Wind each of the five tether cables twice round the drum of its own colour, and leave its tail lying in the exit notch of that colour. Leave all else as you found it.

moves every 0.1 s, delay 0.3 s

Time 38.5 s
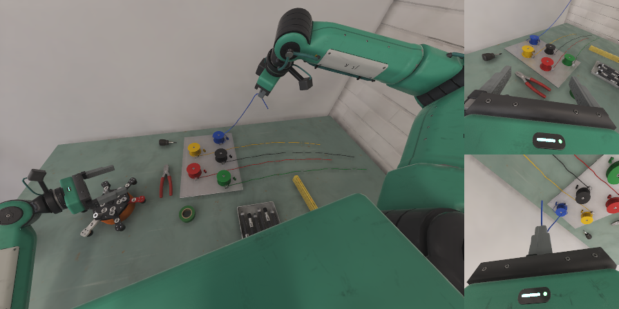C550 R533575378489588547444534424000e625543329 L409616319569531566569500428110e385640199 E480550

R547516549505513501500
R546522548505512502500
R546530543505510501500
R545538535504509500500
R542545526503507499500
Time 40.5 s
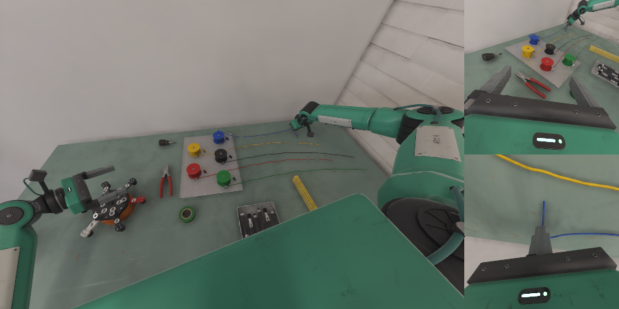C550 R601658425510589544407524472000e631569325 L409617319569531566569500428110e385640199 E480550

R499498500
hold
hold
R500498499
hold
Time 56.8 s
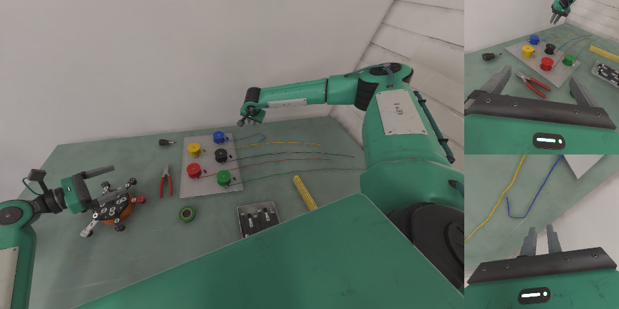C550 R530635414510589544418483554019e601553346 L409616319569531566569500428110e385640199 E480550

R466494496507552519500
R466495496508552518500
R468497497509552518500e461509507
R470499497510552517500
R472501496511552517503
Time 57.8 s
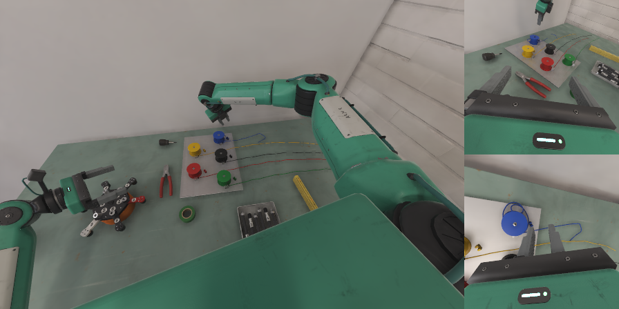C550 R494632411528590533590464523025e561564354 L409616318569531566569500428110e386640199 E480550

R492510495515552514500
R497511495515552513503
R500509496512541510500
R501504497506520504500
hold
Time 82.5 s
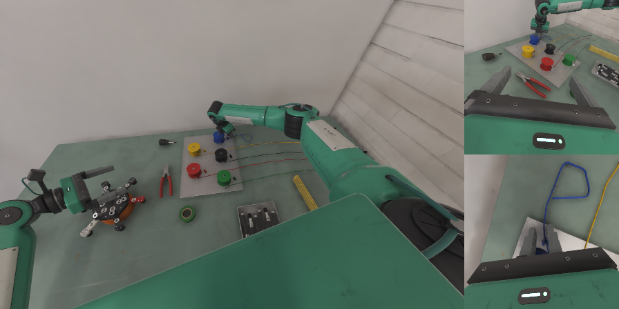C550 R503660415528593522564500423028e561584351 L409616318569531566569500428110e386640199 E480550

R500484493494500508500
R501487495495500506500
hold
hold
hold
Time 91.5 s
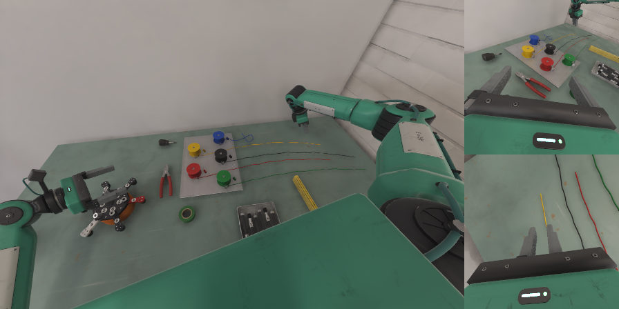C550 R605642406550586489479500402020e621572333 L409617319569531566569500428110e385640199 E480550

hold
hold
hold
R514507493501499507500
R527517488503499514500
R528525488504499521500
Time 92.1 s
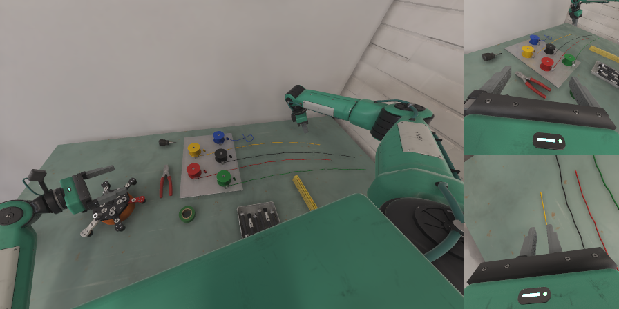C550 R604642406550586489479500402020e621572333 L409617319569531566569500428110e385640199 E480550

R518528492504498523500e524500477
R510529495503499516500
R505527497
R501523498
R500516499
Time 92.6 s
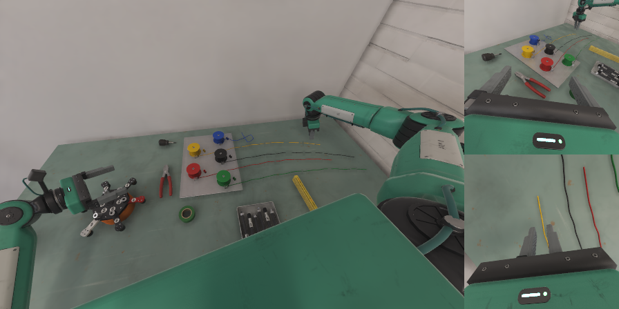C550 R614652402526596495482499402020e632572323 L409616319569531566569500428110e385640199 E480550

R501508499
R500502498501499500480
hold
R501502498500500500500
R501502499
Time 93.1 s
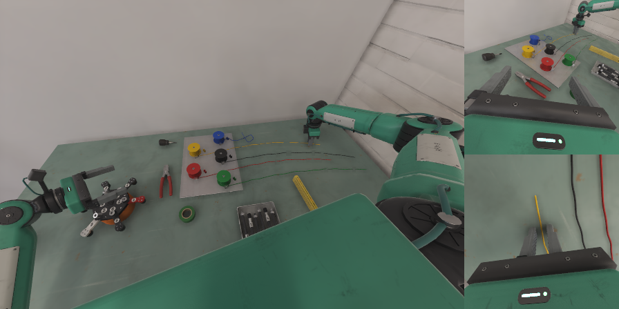C550 R616662402521598496482500402020e633575322 L409616319569531566569500428110e385640199 E480550

hold
hold
R494482499500499499500
R487462499500497498500
R478445499501492496500
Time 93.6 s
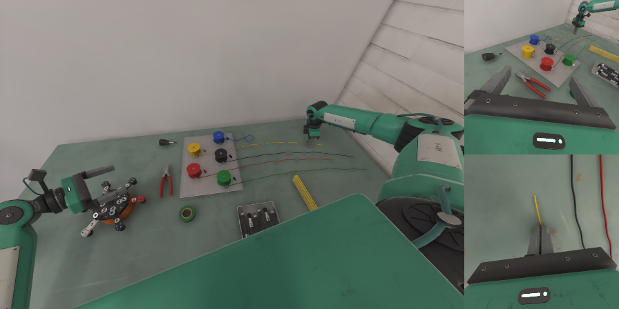C550 R616662402520598497482500402001e633575322 L409617319569531566569500428110e385640199 E480550

R471439498501488495500
R466437498503484493500
R463440499504480492500
R460442499507477493500e497484505
R459443499509476494500
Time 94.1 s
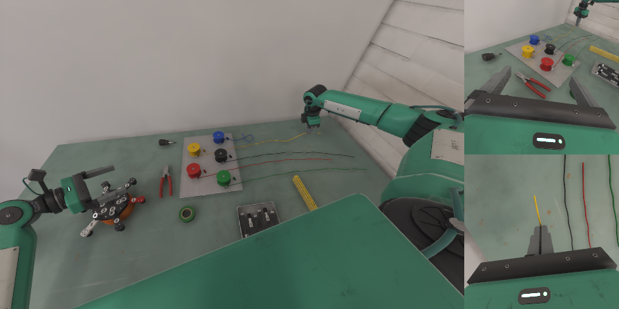C550 R605639402526596501496502400001e635569321 L409616319569531566569500428110e385640199 E480550

R458442499512474496500
R457442499513473498500
R458442500513474502500
R458441500513475505500
R458440499511478507500e500487500
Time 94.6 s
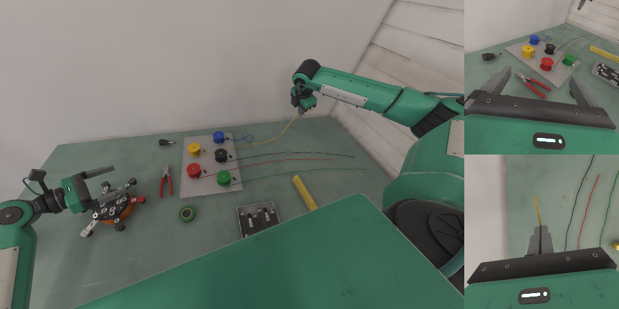C550 R583608402530590531540517410001e635562322 L409616319569531566569500428110e385640199 E480550

R459440498508482508500e495485505
R460440497505487508500
R461440496502492507500
R462439495500496506500
R463440494500498505500
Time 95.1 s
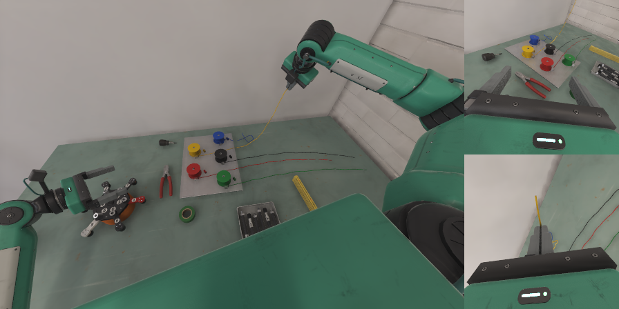C550 R561577402503583556568539438001e635555322 L409617319569531566569500428110e385640199 E480550

R463440493500499504500e467472522
R462441493500499504500
R459442495500499504500
R456445498500498505500
R451450503501496504500
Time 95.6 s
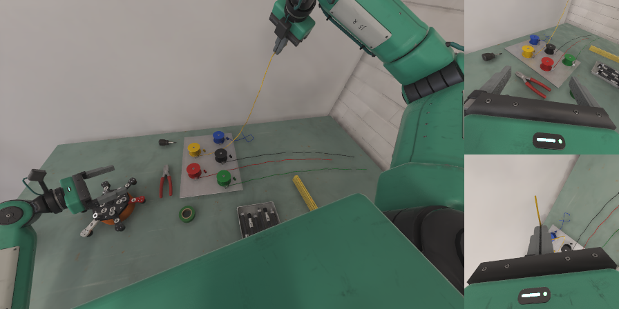C550 R540544400492583556568546443001e621544333 L409616319569531566569500428110e385640199 E480550

R447456508502491501500
R442464515505481494500
R440472520509472487500
R438481526511467484500
R442488527512467484500
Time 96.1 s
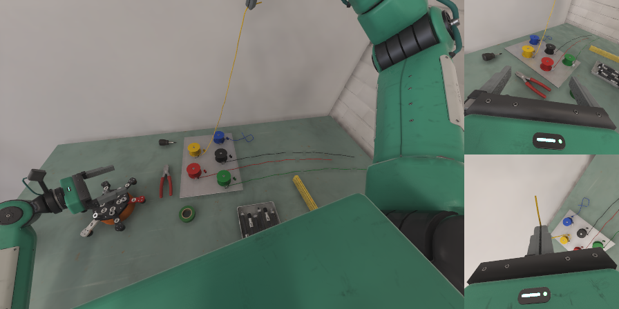C550 R514518402482582555572549451001e597528342 L409616319569531566569500428110e385640199 E480550

R465494518509479490500
R490497506
hold
hold
hold
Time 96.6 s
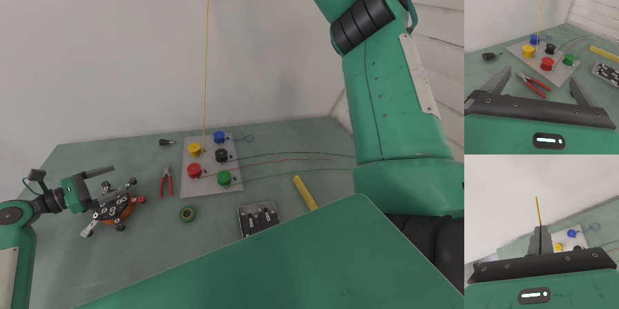C550 R488510413474578557595533498001e571520345 L409617318569531566569499428110e386640199 E480550

hold
R501501500
hold
hold
hold
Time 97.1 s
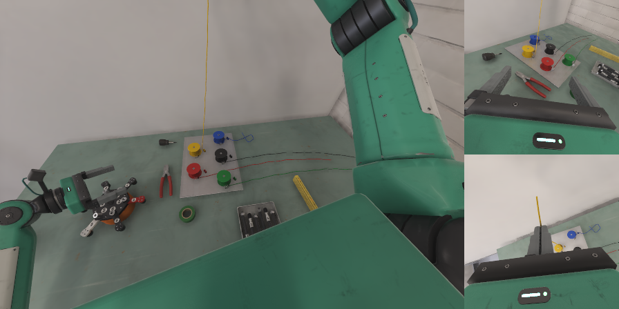C550 R489510413474578557594533498001e571520346 L409616319569531566569499428110e386640199 E480550

hold
hold
hold
hold
hold
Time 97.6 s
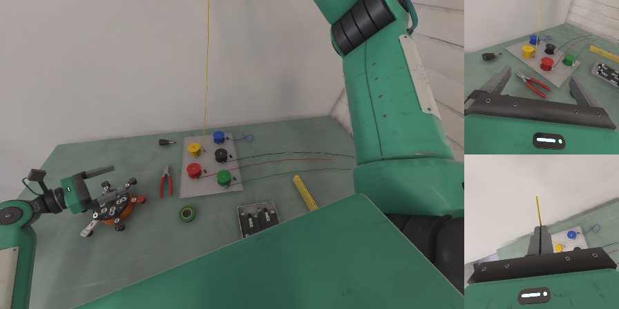C550 R489511413474578557594533498001e571520346 L409616319569531566569500428110e386640199 E480550

hold
R475503512507482489500
R449508523514465479500
R435513521517458475500
R436514511518458475500
R440517498518458475500
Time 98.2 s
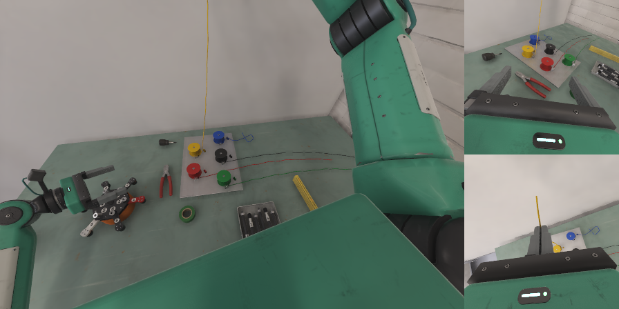C550 R485511416473577558596528509001e567520346 L409616319569531566569500428110e385640199 E480550

R444520488519458475500
R448526480519458476500
R451531476519458476500
R456535471519459476500
R461539466519459476500
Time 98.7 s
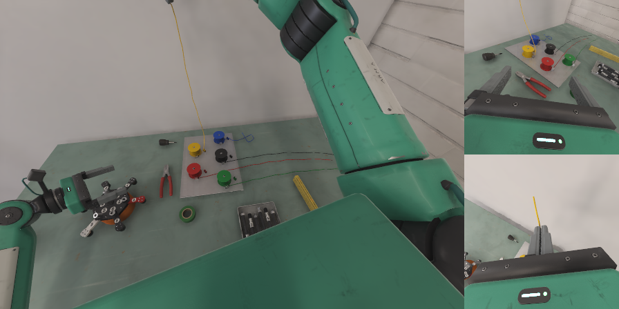C550 R452520420464574557561473574001e543521345 L409616318569531566569500428110e386640199 E480550

R467541460519460477500
R472543455518461478500
R479542449518461478500
R486541445519460478500
R497535442519459478500
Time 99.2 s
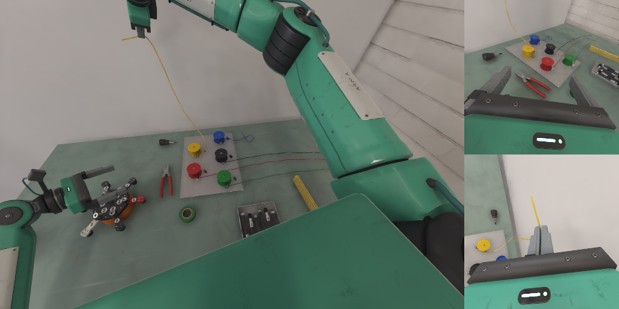C550 R429540404456573552478435573001e537529346 L409616318569531566569499428110e386640199 E480550

R508529440519459477500
R520522441519459477500
R530518443519459477500
R543516449519461478500e533489502
R553514456518462478500e540488501
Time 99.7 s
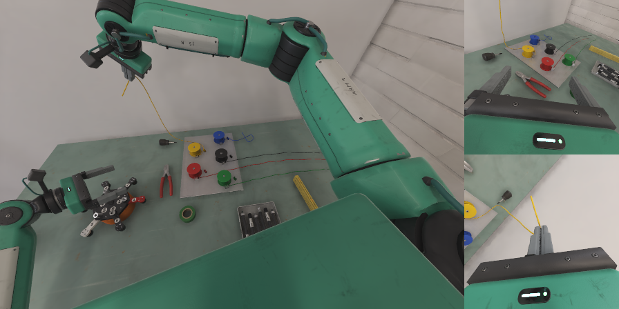C550 R422561374451576543418443507001e541533348 L409616318569531566569499428110e386640199 E480550

R562512466517463478500e545489499
R567511476517465478500
R571508487515467477500
R573505496512471477500
R574502506508476479500
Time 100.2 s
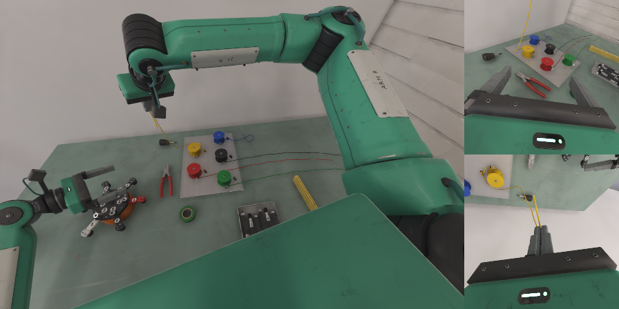C550 R445570349455581537427490433001e560528349 L409617319569531566569499428110e386640199 E480550

R573502513505482481500
R571503521502493486500e556506484
R569504527500503491500e554508481
R566506533500510495500e552514480
R562508538502514498500e546519480
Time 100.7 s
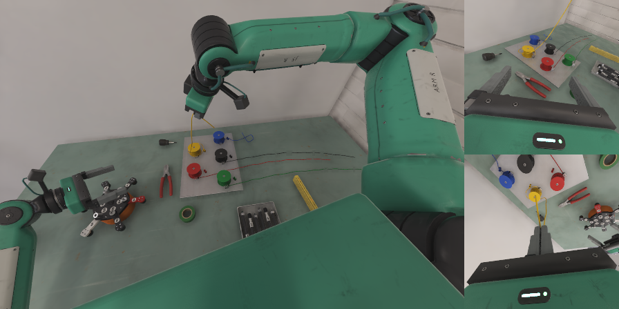C550 R482574348469589534472526408001e590527344 L409616319569531566569500428110e386640199 E480550

R557510544504516500500e542520480
R553512548506516501500e536520481
R551516550507514501500e531520482
R549521550508512501500e526519483
R547529546507511500500
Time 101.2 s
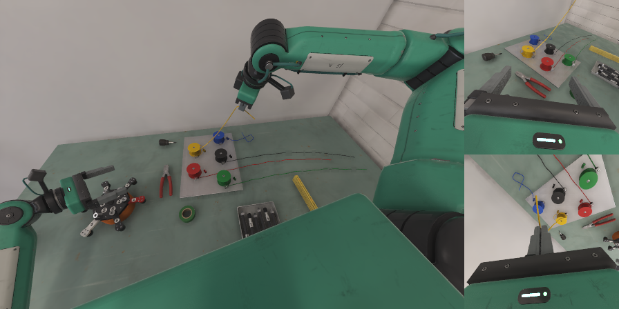C550 R515579366482590540461531413001e617535334 L409616319569531566569500428110e385640199 E480550

R546537540506509500500
R544544532505508499500
R542551525503507498500
R538555519500506498500
R535559515497506499500
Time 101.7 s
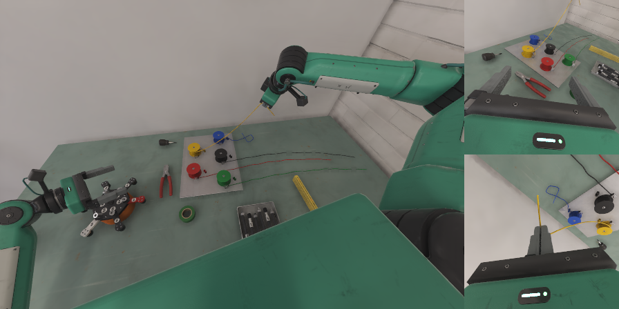C550 R543596392492584554444541428001e633549323 L409617319569531566569500428110e385640199 E480550

R531562512496507500500e501514500
R527564510495508501500e496512505
R521563510495507501500e491512511
R516562510495506501500
R510555508497504501500
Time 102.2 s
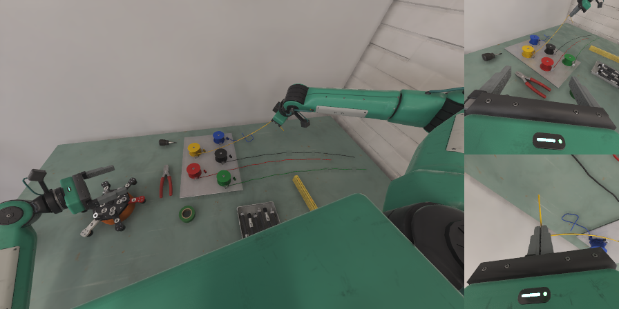C550 R560624400499586552439540432001e635556321 L409617319569531566569500428110e385640199 E480550

R506543506499502501500
R503523503
R502507501500501500500
hold
R500498499
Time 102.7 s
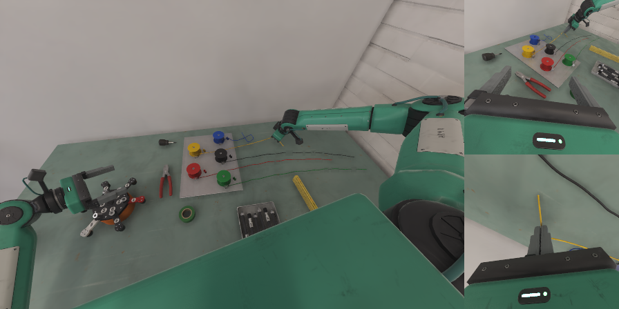C550 R567655405501589546432534435001e630564326 L409616319569531566569500428110e385640199 E480550

hold
hold
R500498499
R500497499
hold
hold
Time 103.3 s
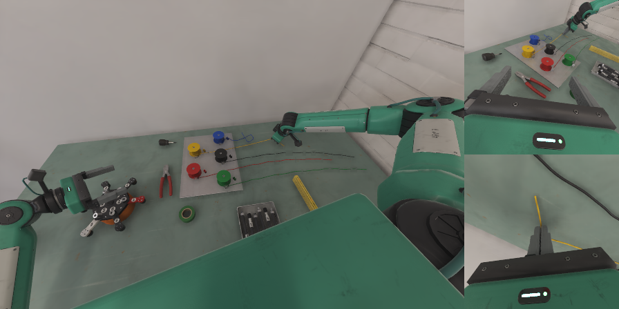C550 R568657405502589545432534435001e629564327 L409616319569531566569500428110e385640199 E480550

hold
R500499499500500500519
hold
hold
hold
R498492498501509503500
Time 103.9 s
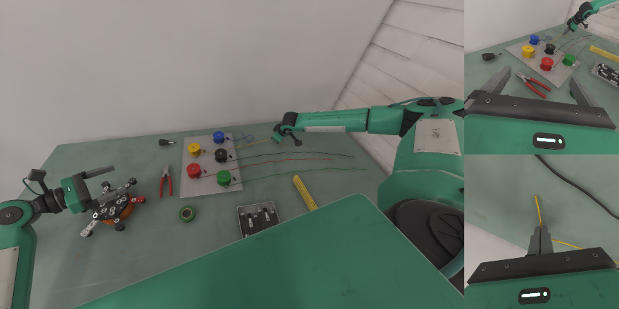C550 R568657405502589545432534435007e629564327 L409616319569531566569500428110e385640199 E480550

R495479497501524509500
R493474496502537514500
R491478496503546517500
R489484497504549519500e490501509
R487486497505550519500
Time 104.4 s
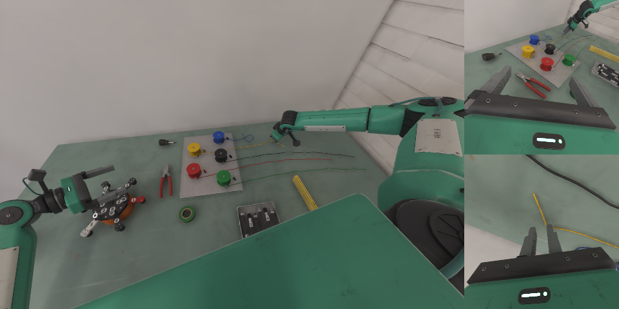C550 R567653405504589546420530448020e630564326 L409616319569531566569500428110e385640199 E480550

R486487498506551519500
R486488498507551518500
R486490499508550518500
R486491499509550518500
R486492499510550518500e481507513
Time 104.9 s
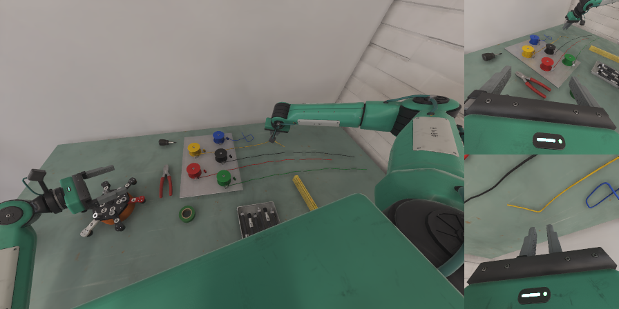C550 R561644404514588545406498533020e626565330 L409616319569531566569500428110e385640199 E480550

R486492500511550517500e480506513
R488494500511550516500e480509512
R488495500512550516500e480512511
R489496500514550516500e481511510
R490496500515550515500
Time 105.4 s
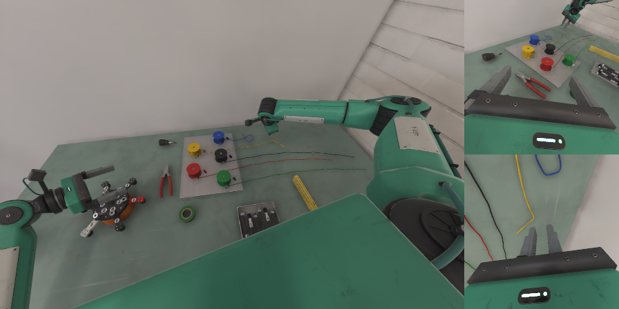C550 R553640404526588541476465591020e617570336 L409617319569531566569500428110e385640199 E480550

R491497500515550514500
R492499499516550513500
R493500498517550513500
R494501497518550512500
R496501497518550511500
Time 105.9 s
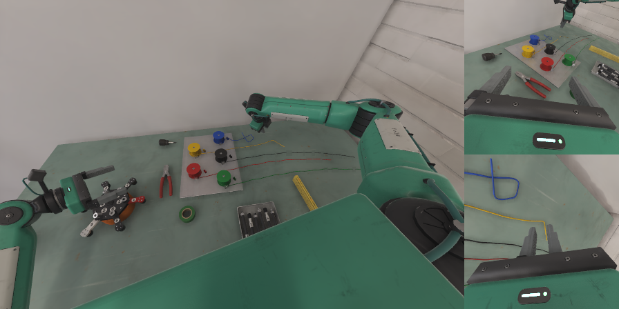C550 R547638404537587533571451551020e606577342 L409617319569531566569500428110e385640199 E480550

R497502497519550510500
R498503496519550509500
R498504495520550509500e487505504
R499505495521549508500e489497505
R500505495521549506500e490498504
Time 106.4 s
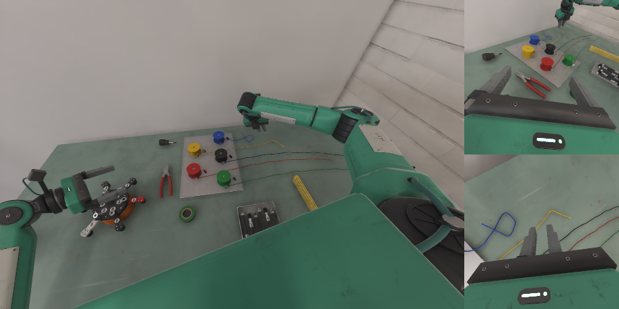C550 R544639403544586524587465465020e600584343 L409617319569531566569500428110e386640199 E480550

R500504495516539505500e491502503
R500502497508519502500
hold
R501499499500500500500
hold
